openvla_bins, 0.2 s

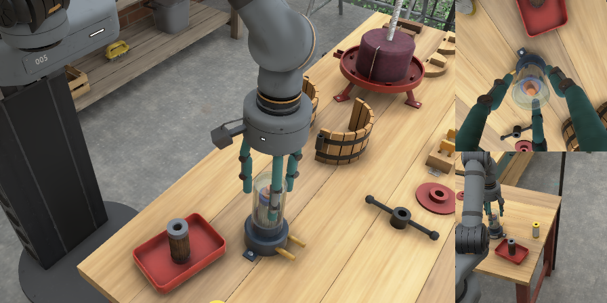R 73 75 765, 0 73 68, -89 -31 34, 69. Base. Camera 1465, 0 -73 -68

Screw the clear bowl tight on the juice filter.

128 128 128 128 128 128 57 128 128 128
